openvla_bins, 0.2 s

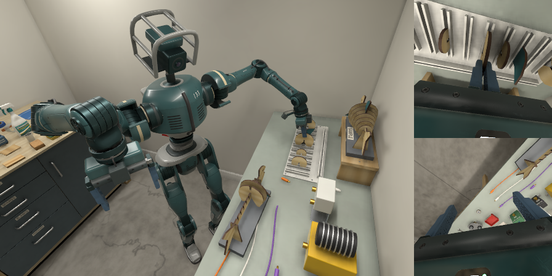R -178 131 509, 12 81 58, 89 -35 31, 110. L 529 -19 1163, 34 83 45, 45 -56 70, 5. Base. Camera 811, -12 -81 -58

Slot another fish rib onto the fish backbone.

128 128 128 128 128 128 255 124 113 112 128 128 128 0 128 128 128
